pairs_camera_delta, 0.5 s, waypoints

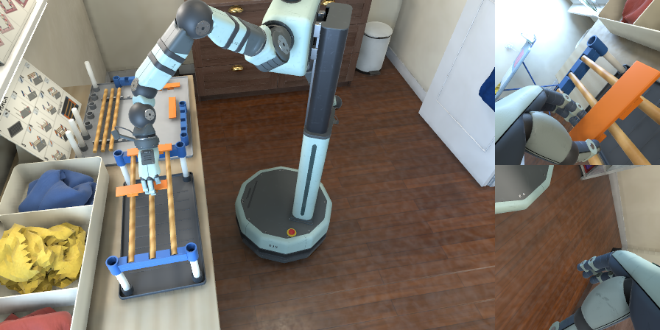R 381 -244 1976, 29 22 93, -96 7 28, 81, tips 13 -10 103, 18 89 104, 3 90 105, -11 90 102. L -272 59 1041, 1 67 74, -18 -73 66, 25, tips 13 -20 105, 20 -58 105, 5 -58 105, -8 -36 46. Base. Camera 1854, 0 -67 -74

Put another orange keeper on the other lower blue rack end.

R: position x=+0 y=+0 z=+0 rotation rx=+0.0 ry=+0.1 rz=+0.0 | L: position x=+35 y=+101 z=-75 rotation rx=+0.0 ry=-0.5 rz=-0.5 grip=-15 thumb thumb_x=+3 thumb_y=-28 thumb_z=-11 index index_x=-2 index_y=+16 index_z=-5 middle middle_x=-1 middle_y=+14 middle_z=-5 ring ring_x=+0 ring_y=+0 ring_z=+0 | base forward=+0 left=+0 turn_left=+0.0
